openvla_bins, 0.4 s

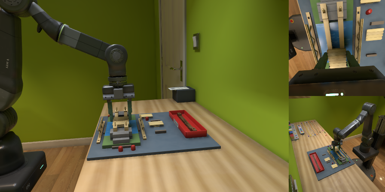R -87 78 766, 5 98 20, 99 -7 9, 56. Base. Camera 1148, -4 -98 -21

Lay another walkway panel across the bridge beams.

128 130 127 128 126 128 160 128 128 128
